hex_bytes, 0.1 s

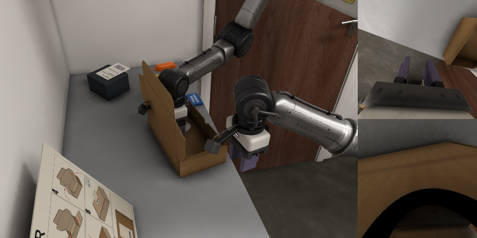R -24 669 796, 0 100 0, -42 0 91, 63. L 143 534 517, 0 100 -1, -42 1 91, 34. Base. Camera 686, -1 62 78, 100 1 0

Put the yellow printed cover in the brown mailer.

7FB8027A6800800800435800800800800800800A43800800800
